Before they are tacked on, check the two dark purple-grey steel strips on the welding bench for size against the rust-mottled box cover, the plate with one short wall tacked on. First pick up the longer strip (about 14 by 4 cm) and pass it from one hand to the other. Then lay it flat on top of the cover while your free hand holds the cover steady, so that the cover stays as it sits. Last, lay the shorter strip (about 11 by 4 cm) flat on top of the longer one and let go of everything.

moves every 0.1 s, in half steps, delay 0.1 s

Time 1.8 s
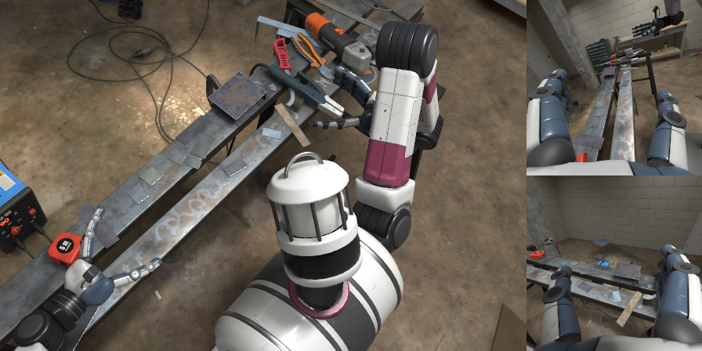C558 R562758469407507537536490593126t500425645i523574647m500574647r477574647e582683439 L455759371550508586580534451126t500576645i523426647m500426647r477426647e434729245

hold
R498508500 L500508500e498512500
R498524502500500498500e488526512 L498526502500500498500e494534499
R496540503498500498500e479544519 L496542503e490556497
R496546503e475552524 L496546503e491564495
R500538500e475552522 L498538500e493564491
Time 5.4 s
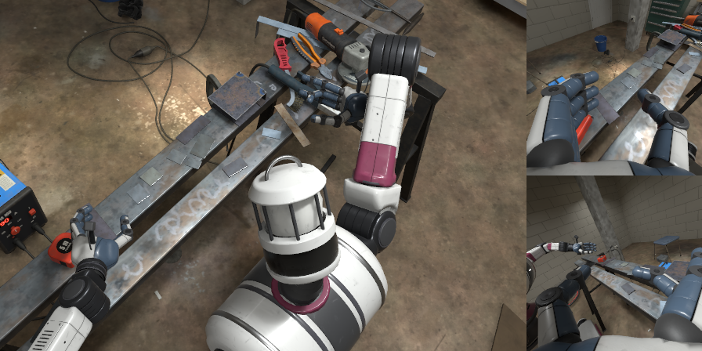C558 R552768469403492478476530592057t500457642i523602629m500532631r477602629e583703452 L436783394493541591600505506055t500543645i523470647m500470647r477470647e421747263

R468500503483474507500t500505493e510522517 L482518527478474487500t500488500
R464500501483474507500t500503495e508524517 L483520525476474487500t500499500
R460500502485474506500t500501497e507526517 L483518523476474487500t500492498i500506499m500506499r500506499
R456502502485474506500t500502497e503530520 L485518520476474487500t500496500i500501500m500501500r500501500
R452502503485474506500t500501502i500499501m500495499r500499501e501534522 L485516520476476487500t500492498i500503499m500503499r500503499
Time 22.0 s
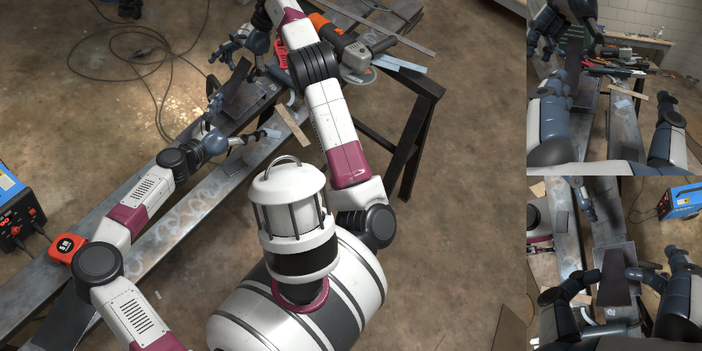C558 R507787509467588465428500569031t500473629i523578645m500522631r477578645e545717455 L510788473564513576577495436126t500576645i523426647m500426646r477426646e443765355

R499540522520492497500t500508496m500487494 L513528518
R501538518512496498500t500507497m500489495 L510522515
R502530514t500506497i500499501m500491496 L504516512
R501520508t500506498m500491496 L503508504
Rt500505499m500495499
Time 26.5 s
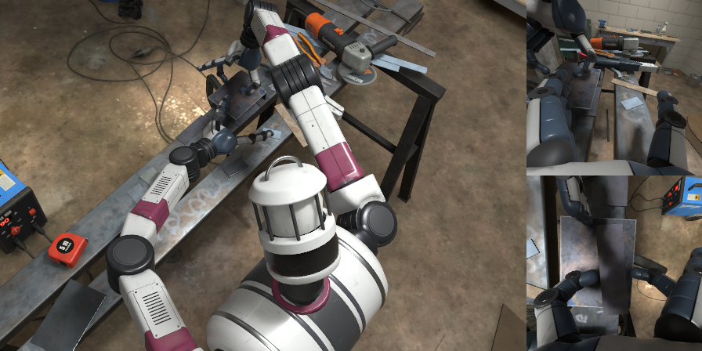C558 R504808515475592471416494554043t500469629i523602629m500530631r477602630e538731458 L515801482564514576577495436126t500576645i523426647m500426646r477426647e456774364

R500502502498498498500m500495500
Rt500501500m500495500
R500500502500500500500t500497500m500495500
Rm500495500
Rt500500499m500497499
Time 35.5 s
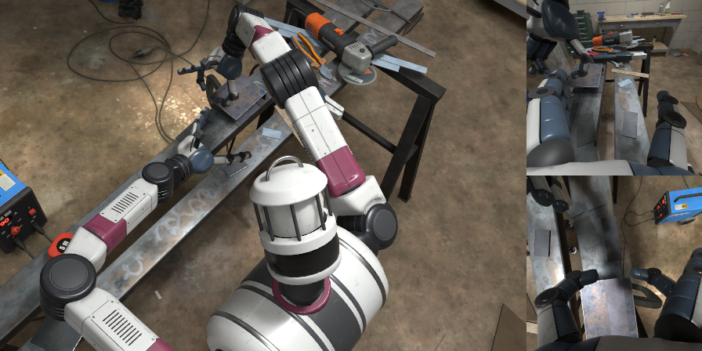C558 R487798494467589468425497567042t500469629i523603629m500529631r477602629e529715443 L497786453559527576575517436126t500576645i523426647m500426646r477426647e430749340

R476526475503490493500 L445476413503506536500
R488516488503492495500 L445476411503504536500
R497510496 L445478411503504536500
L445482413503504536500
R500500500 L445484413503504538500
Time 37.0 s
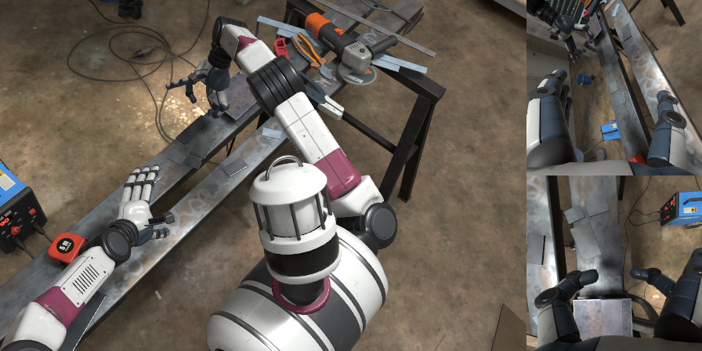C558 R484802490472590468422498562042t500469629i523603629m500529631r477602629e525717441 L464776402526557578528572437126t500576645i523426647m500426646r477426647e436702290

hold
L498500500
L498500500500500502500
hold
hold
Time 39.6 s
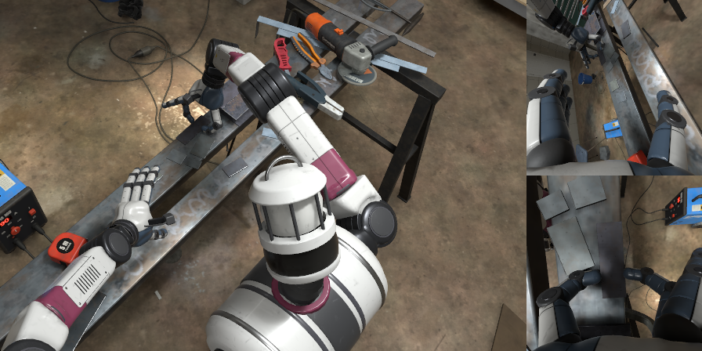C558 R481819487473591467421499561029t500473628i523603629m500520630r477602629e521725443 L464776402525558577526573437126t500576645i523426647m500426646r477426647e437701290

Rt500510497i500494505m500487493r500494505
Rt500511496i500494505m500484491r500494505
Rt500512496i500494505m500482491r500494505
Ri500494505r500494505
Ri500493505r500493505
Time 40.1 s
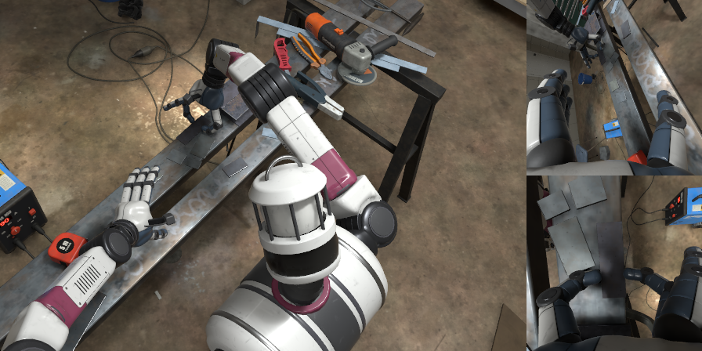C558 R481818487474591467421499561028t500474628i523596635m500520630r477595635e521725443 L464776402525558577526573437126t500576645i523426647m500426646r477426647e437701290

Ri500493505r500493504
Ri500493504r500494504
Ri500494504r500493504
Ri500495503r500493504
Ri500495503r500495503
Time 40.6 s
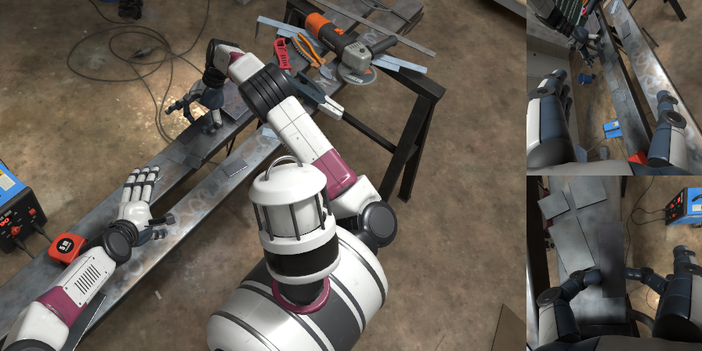C558 R481818487474591467421499561028t500474629i523586642m500520631r477584642e521725443 L464776402525558577526573437126t500576645i523426647m500426646r477426647e437701290

Ri500497501r500496502
R500500500
R500492502i500498501
R503478504t500510496i500496502m500484492r500498501
R507458507t500507497i500495502m500489495r500498501
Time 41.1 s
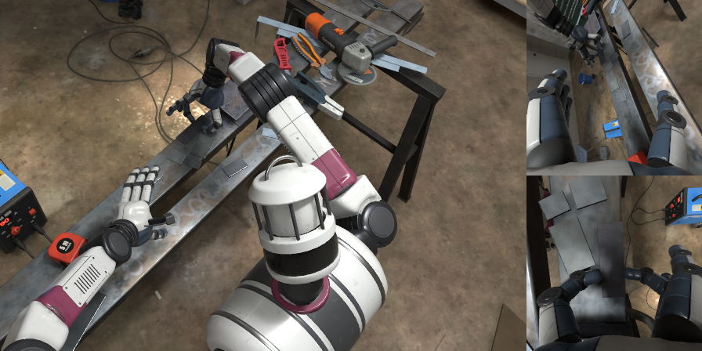C558 R481817487474591467421499561028t500474629i523582643m500520631r477580644e522724443 L464776402525558577526573437126t500576645i523426647m500426646r477426647e437701290

R512440512t500506497i500497501m500492496
R522424525498502498500t500507497i500498501m500491496r500499500
R532414538497504496500t500508497m500489495e532474514
R544422552495506495500t500509496m500487494
R555438563495506493500t500510495m500486492r500499500
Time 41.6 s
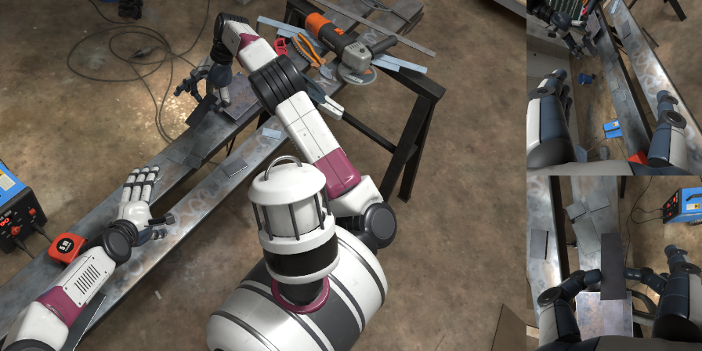C558 R487799494474591467422501563028t500474629i523578645m500520631r477578645e526718443 L464776402525558577526573437126t500576645i523426647m500426646r477426647e437701290

R565468572497506492500t500511494m500484491
R567496573502504498500t500512494m500482490
R560516564508498503500
R545526548511496507500e532512524
R526522527511496507500
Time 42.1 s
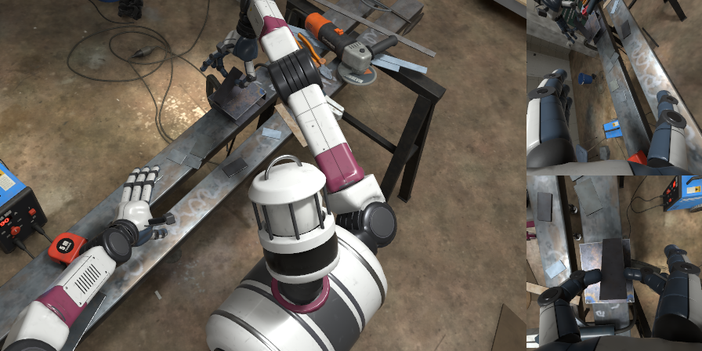C558 R503795511475592469424501565028t500474629i523578645m500520631r477577645e536723453 L464776402525558577526573437126t500576645i523426647m500426646r477426647e437701290

R514516512509496505500
R505508505
R500502502502500502500
hold
hold
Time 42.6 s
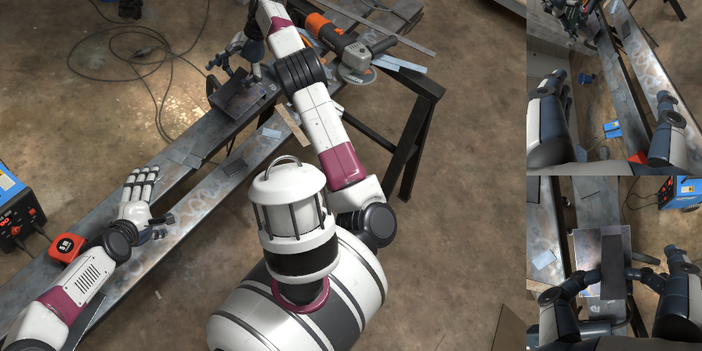C558 R506798514472592473423495563028t500474629i523578645m500520631r477577645e539723455 L464776402525558577526573437126t500576645i523426647m500426646r477426647e437701290

R500504500
R500510500 L500500500
R500516502
R500518502
R500520502
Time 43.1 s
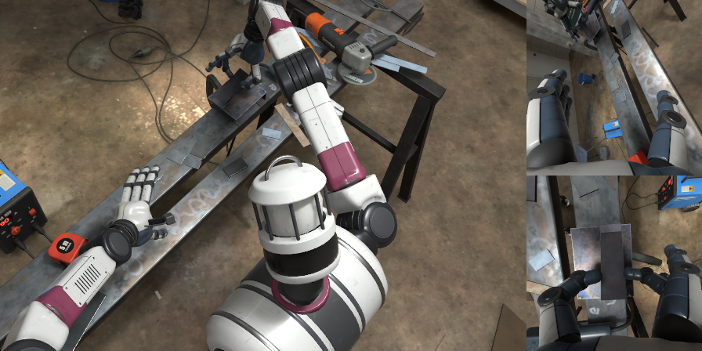C558 R506800514472592473423495563028t500474629i523578645m500520631r477577645e539724455 L464776402525558577526573437126t500576645i523426647m500426646r477426647e437700290

R498518500
R498516500
R500514500
R500514502
R500512502
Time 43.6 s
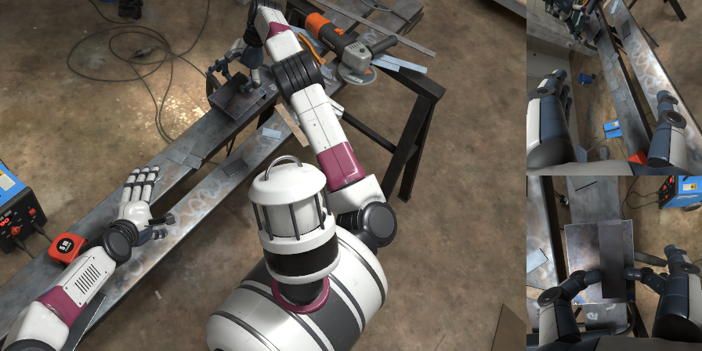C558 R506805514472592473423495563028t500474629i523578645m500520631r477577645e538726456 L464776402525558577526573437126t500576645i523426647m500426646r477426647e437700290

R500508500
R500504500
R500504500
hold
hold
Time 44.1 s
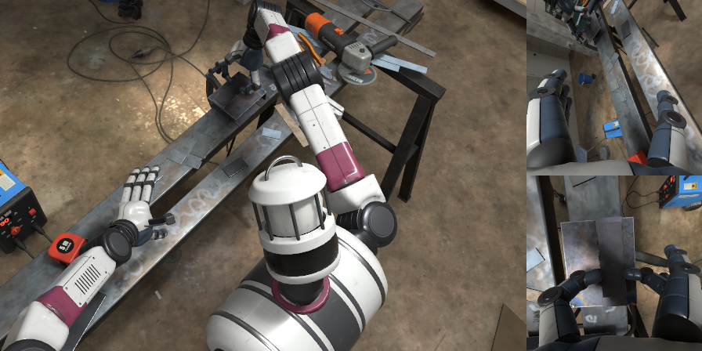C558 R506807515472592473423495563028t500474629i523578645m500520631r477577645e538727456 L464776402525558577526573437126t500576645i523426647m500426646r477426647e437700290

Rt500509496m500487494
Rt500503498m500495498
Rt500499500m500501500
Rt500498500m500502500
Rt500496500m500504500
Rt500493500i500506497m500509500r500506497
Rt500495500i500514492m500509500r500513493
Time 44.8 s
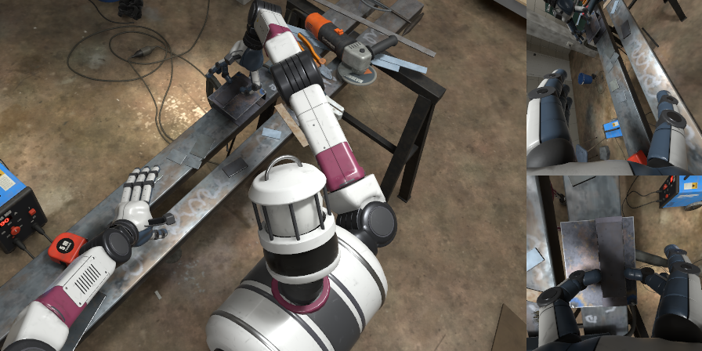C558 R506807515472592473423495563031t500473629i523578645m500521631r477577645e538728456 L464776402525558577526573437126t500576645i523426647m500426646r477426647e437700290

Ri500515491r500514492
Rt500499500i500515491r500517490
Ri500512491m500501499r500514491
Ri500510493r500510493
R500492500r500505496
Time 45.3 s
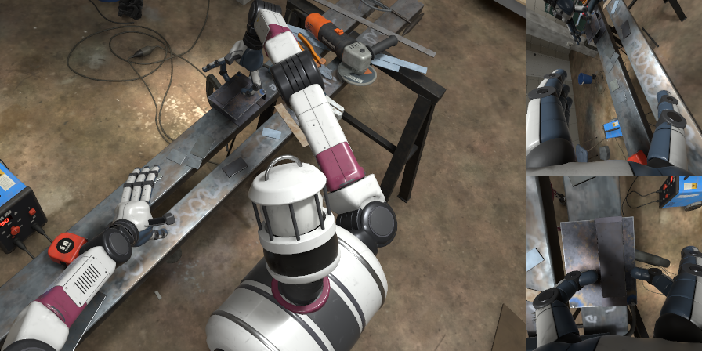C558 R506807515472592474423495563044t500468629i523596635m500530631r477598634e538727456 L464776402525558577526573437126t500576645i523426647m500426646r477426647e437700290

R502480498i500504497
R503462495
R509444493r500501499
R516426488e515448480
R523412480e521438475
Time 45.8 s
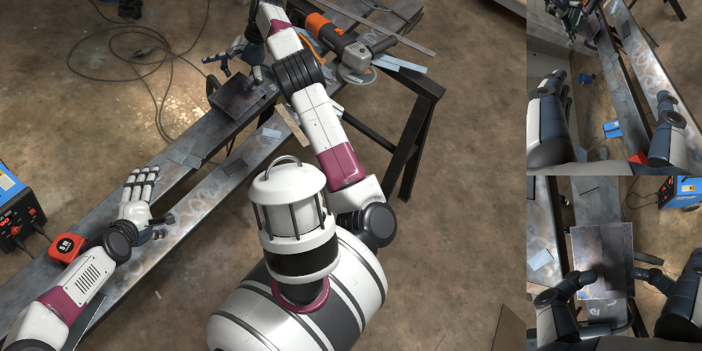C558 R506799514472592474423495563044t500468629i523603629m500530630r477602630e538723454 L464776402525558577526573437126t500576645i523426647m500426646r477426647e437700290

R534408471e522430469
R542416468e521432463
R540432468e519442465
R534450473e508460469
R523466480e499476476
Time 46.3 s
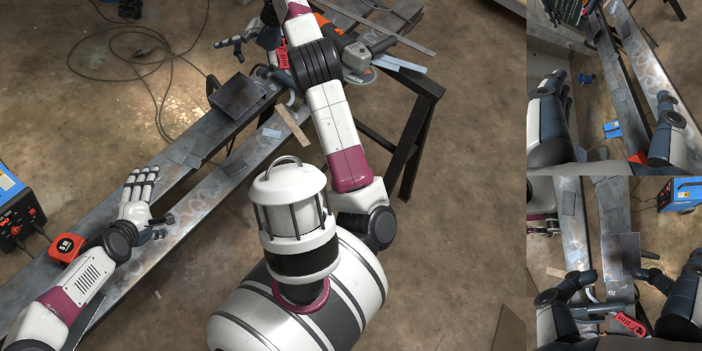C558 R515777507472592474423494563044t500468629i523603629m500530630r477603629e544705445 L464776402525558577526573437126t500576645i523426647m500426646r477426647e437700290

R514478488e494488485
R507488495e495496493
R504496497
hold
hold
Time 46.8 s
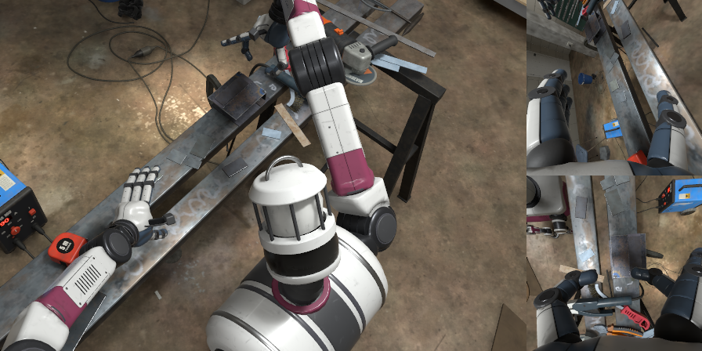C558 R519772504472592474423495563044t500468629i523603629m500530630r477603629e543701442 L464776402525558577526573437126t500576645i523426647m500426646r477426647e437700290

hold
hold
hold
hold
hold
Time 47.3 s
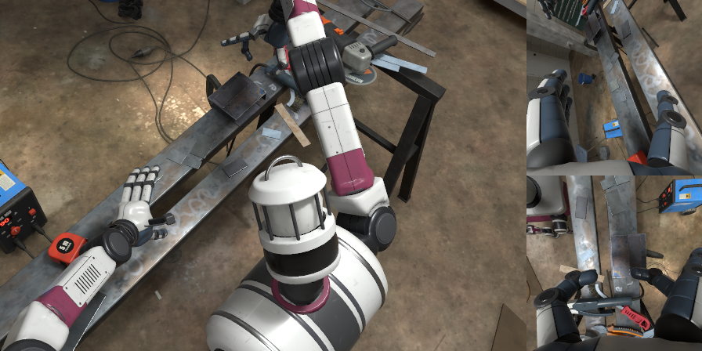C558 R519772504472592474423495563044t500468629i523603629m500530630r477603629e543701442 L464776402525558577526573437126t500576645i523426647m500426646r477426647e437700290

hold
hold
hold
hold
hold
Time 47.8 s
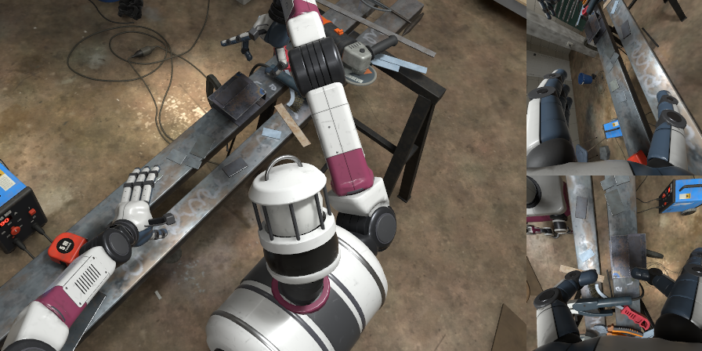C558 R519772504472592474423495563044t500468629i523603629m500530630r477603629e543701442 L464776402525558577526573437126t500576645i523426647m500426646r477426647e437700290

done
